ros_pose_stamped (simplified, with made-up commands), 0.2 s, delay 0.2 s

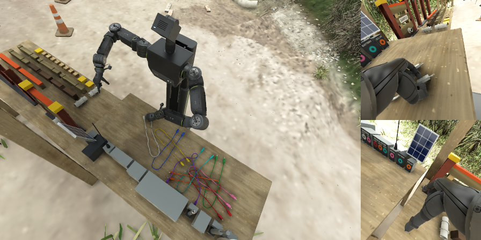R 393 -349 171, -2 26 -97, 100 9 0, 61, tips 13 -11 103, 13 89 104, 5 37 63, -8 34 56, -18 32 50. L 310 18 6, -26 -23 -94, -66 75 0, 3, tips 15 -27 90, 15 -49 92, 6 -38 53, -8 -35 48, -19 -35 43. Base. Camera 849 537 1182, -48 -23 -85, -56 83 9
right_pose: {position: {x: 0.3926, y: -0.3494, z: 0.1714}, orientation: {x: -0.667, y: -0.733, z: -0.089, w: 0.098}}
right_gripper: {position: 0.0607}
right_thumb: {thumb_x: 0.0127, thumb_y: -0.0106, thumb_z: 0.1032}
right_index: {index_x: 0.0128, index_y: 0.0888, index_z: 0.1039}
right_middle: {middle_x: 0.0047, middle_y: 0.0365, middle_z: 0.0626}
right_ring: {ring_x: -0.0085, ring_y: 0.0340, ring_z: 0.0558}
right_little: {little_x: -0.0177, little_y: 0.0324, little_z: 0.0502}
left_pose: {position: {x: 0.3102, y: 0.0178, z: 0.0055}, orientation: {x: 0.347, y: -0.922, z: 0.061, w: 0.164}}
left_gripper: {position: 0.0035}
left_thumb: {thumb_x: 0.0148, thumb_y: -0.0275, thumb_z: 0.0901}
left_index: {index_x: 0.0153, index_y: -0.0491, index_z: 0.0918}
left_middle: {middle_x: 0.0056, middle_y: -0.0379, middle_z: 0.0529}
left_ring: {ring_x: -0.0083, ring_y: -0.0350, ring_z: 0.0476}
left_little: {little_x: -0.0185, little_y: -0.0347, little_z: 0.0429}
base: {forward: 0.0000, left: 0.0000, turn_left: 0.000}

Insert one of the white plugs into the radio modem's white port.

right_pose: {position: {x: 0.3926, y: -0.3494, z: 0.1715}, orientation: {x: -0.667, y: -0.733, z: -0.090, w: 0.098}}
right_gripper: {position: 0.0604}
right_thumb: {thumb_x: 0.0125, thumb_y: -0.0103, thumb_z: 0.1033}
right_index: {index_x: 0.0128, index_y: 0.0889, index_z: 0.1042}
right_middle: {middle_x: 0.0047, middle_y: 0.0365, middle_z: 0.0625}
right_ring: {ring_x: -0.0086, ring_y: 0.0333, ring_z: 0.0554}
right_little: {little_x: -0.0175, little_y: 0.0324, little_z: 0.0502}
left_pose: {position: {x: 0.3103, y: 0.0182, z: 0.0488}, orientation: {x: 0.347, y: -0.922, z: 0.061, w: 0.164}}
left_gripper: {position: 0.0000}
left_thumb: {thumb_x: 0.0177, thumb_y: -0.0488, thumb_z: 0.0765}
left_index: {index_x: 0.0202, index_y: -0.0272, index_z: 0.0751}
left_middle: {middle_x: 0.0056, middle_y: -0.0380, middle_z: 0.0528}
left_ring: {ring_x: -0.0085, ring_y: -0.0344, ring_z: 0.0483}
left_little: {little_x: -0.0183, little_y: -0.0349, little_z: 0.0426}
